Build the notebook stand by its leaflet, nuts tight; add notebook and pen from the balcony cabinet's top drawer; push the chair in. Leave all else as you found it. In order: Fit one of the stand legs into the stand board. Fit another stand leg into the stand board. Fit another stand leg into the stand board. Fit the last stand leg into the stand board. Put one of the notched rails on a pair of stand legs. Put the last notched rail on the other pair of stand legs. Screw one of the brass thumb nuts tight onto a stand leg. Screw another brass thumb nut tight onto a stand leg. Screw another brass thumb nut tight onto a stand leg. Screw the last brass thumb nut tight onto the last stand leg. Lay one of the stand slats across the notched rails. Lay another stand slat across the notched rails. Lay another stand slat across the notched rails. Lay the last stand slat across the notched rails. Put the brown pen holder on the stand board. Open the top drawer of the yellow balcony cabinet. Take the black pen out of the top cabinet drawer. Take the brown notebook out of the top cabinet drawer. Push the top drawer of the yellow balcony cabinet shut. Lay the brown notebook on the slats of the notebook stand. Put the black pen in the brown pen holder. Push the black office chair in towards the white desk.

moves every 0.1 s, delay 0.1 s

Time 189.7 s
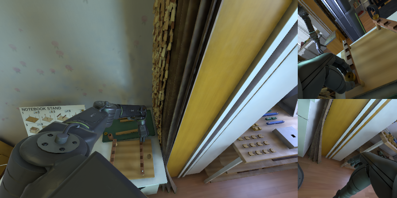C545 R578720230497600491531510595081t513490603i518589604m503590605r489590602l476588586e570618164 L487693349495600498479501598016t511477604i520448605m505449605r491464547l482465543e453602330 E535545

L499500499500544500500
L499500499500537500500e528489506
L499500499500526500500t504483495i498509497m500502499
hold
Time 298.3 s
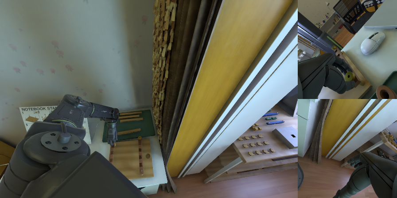C545 R578720230497600491531510595081t513490603i518589604m503590605r489590602l476588586e570617164 L438694345501600500510500599017t512476604i520446605m505447605r492465548l482466543e425592327 E535545

L500499500500562500500
L500499500500550500500
L500499500500532500500
hold
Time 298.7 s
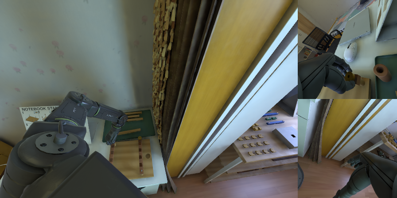C545 R578720230497600491531510595081t513490603i518589604m503590605r489590602l476588586e570617164 L439694345500600500569500573017t512476604i520446605m505448605r492464547l482465543e428590329 E535545

Lt502486497i499507498m500506498r500499499
Lt502484495i499508497m500507497
Li499509497
Lm500508497
Lt501488496i499507498m500506497
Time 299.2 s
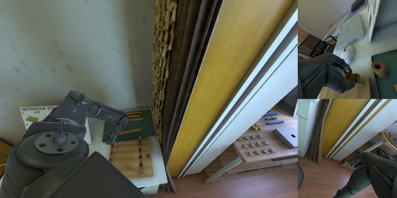C545 R578720231497600491531510595081t513490603i518589604m503590605r489590602l476588586e570617164 L439694345500600500576500565017t512476604i520446605m505447605r492464547l482465542e429590330 E535545

L499499500501497500500t500496499i500502499m500502499
L499499500501494500500t500501500i500499500m500499500
L499499500500484500500t500501500i500499500m500499500
L500500500500473500500t500502500i500498500m500498500
L500500500500454500500t500502500i500497500m500498500
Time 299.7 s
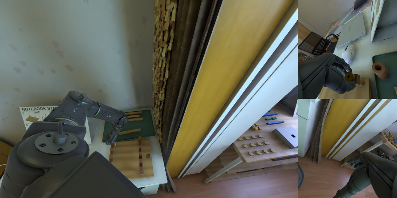C545 R578720230497600491531510595081t513490603i518589604m503590605r489590602l476588586e570617164 L439694345500600500570500571021t512478604i520445605m505446605r492464547l482465542e428590330 E535545

L500500499500439500500t501505500i500494500m500493500r500501501l500500501
L500500499500427500500m500493500l500501503
L500499499500422500500m501493500r500502505
L500499500500420499500m501495500r500501503l501502505
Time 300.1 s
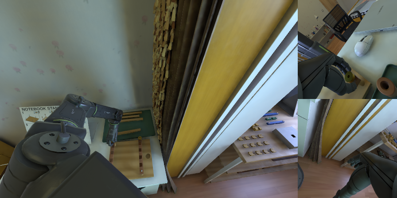C545 R578720230497600491531510595081t513490603i518589604m503590605r489590602l476588586e570617164 L439694345499600500514500599031t513482604i520439605m505439605r492465548l482466544e427592328 E535545

L499499500500420499500m501499500r500501503l500500503
L499499500501419499500m500501500r500501505l500500503e465489482
L499499500500420499500m500502500
L499498500500422500500
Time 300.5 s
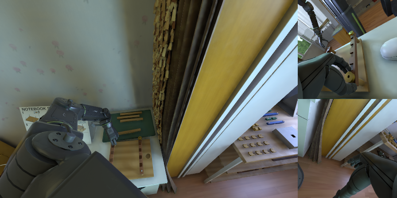C545 R578720230497600491531510595081t513490603i518589604m503590605r489590602l476588586e571617164 L439694345500600500434500575033t513483604i520439605m505437605r492466553l482466548e419592323 E535545

L499498500500425499500l501501502
L499498500500430500500
L499499499500437500500
L498499499500449500500
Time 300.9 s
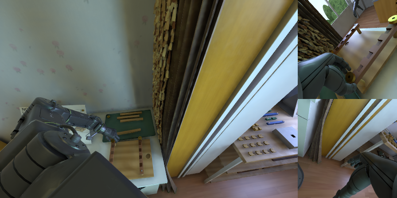C545 R578720230497600491531510595081t513490603i518589604m503590605r489590602l476588586e571618164 L439694345500600500400500506033t513483604i520438605m506438605r492467555l482467550e409586317 E535545

L498499498500462500500
L498499498500477500500
hold
L500500499
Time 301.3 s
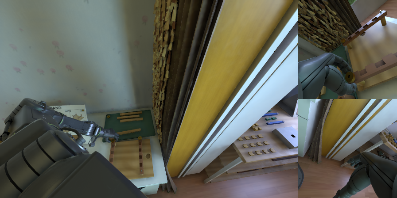C545 R578720231497600491531510595081t513490603i518589604m503590605r489590602l476588586e571618164 L439694345500600500406500466033t513483604i520438605m506438605r492467555l483467550e403583313 E535545

hold
hold
hold
L500500499500501500500t500498500i500502500m500503500
L500500499500502500500t500492500i500508500m500508500
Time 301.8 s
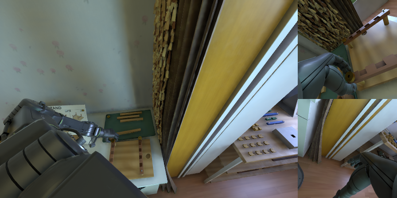C545 R578720230497600491531510595081t513490603i518589604m503590605r489590602l476588586e571618164 L439694345500600500407500464032t513483604i520438605m506438605r492467555l483467550e403583312 E535545

L500500499500503500500t500498500i500501500m500501500
L501499499500504500500t500493499i500503499m500503499r500499499l500500499
L501499499500504500500t500498500i500503500m500504500r500499500l499500500
L501499499500506500500t500497500m500504500l499500500
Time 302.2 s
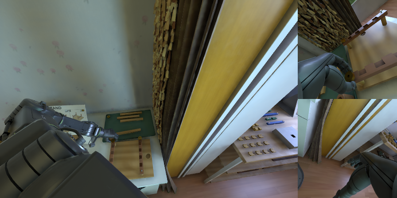C545 R578720230497600491531510595081t513490603i518589604m503590605r489590602l476588586e571618164 L439694345500600500406500467023t513478604i520443605m506442605r492466555l482467550e403583312 E535545

L501499499500515500500t500503501m500504501l500500501
L500500499500525500500t500499500i500501500m500501500l501500500
L500500499500535500500t500491498i499503499m500504498r500500499l501500499
L499500500500541501500t501483495i499506498m499506497r500500497l501500498
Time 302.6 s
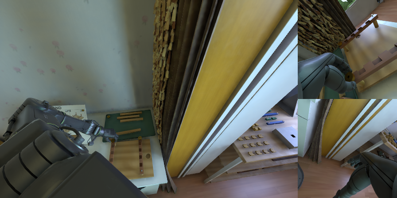C545 R578720231497600491531510595081t513490603i518589604m503590605r489590602l476588586e571618164 L439694345501600500401501484021t513479605i520446605m506446606r492466555l482467550e405584314 E535545

L500499500500547501500t501481494i499507498m499507497
L500499500500551501500t500483495l501500498
L500499500500556501500t498483495i499508498m500507498r499500498l500500498
L500499499500557501500i499509497r499500498l500500498
